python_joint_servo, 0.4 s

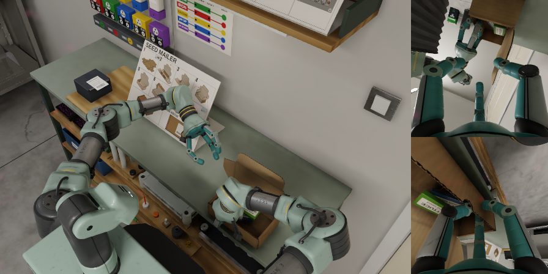R joints 96 12 -114 108 -122 64 145, 456 45 43, 17 23 -96, -50 86 12, 7, tips 0 -11 147, 11 6 147, -10 6 147. L joints 79 43 -83 61 -62 106 13, 536 177 182, -28 -89 -37, 69 9 -72, 60, tips 0 38 147, 33 -19 147, -33 -19 147. Torso joints 329. Base. Camera -70 -348 1106, 51 46 -72, 67 -74 0
right.servo_j([1.682, 0.218, -1.985, 1.892, -2.136, 1.122, 2.525])
right.gripper.move(0.007)
right.move_thumb(0.000, -0.011, 0.147)
right.move_index(0.011, 0.006, 0.147)
right.move_middle(-0.010, 0.006, 0.147)
left.servo_j([1.373, 0.747, -1.452, 1.070, -1.082, 1.842, 0.231])
left.gripper.move(0.060)
left.move_thumb(0.000, 0.038, 0.147)
left.move_index(0.033, -0.019, 0.147)
left.move_middle(-0.033, -0.019, 0.147)
torso.move(0.329)
base.move(0.000, 0.000, 0.000)

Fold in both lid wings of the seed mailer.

right.servo_j([1.682, 0.217, -1.985, 1.892, -2.137, 1.122, 2.526])
right.gripper.move(0.000)
right.move_thumb(0.000, -0.001, 0.142)
right.move_index(-0.001, 0.000, 0.141)
right.move_middle(0.003, -0.002, 0.141)
left.servo_j([1.173, 0.733, -1.267, 1.023, -0.860, 1.646, 0.092])
left.gripper.move(0.061)
left.move_index(0.033, -0.020, 0.147)
left.move_middle(-0.034, -0.019, 0.147)
